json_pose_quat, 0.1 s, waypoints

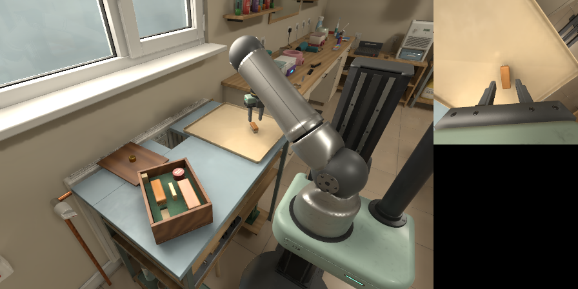R -374 -407 73, 1 0 -100, -75 67 0, 42. Base. Camera 515 -13 625, -66 -46 -60, -57 82 -1
{"arm": {"position": [-0.374, -0.407, 0.073], "rotation": [0.003, -0.408, 0.913, 0.000], "gripper": 0.042}, "base": [0.000, 0.000, 0.000]}

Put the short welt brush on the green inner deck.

{"arm": {"position": [-0.374, -0.409, 0.068], "rotation": [0.000, -0.414, 0.910, 0.002]}}
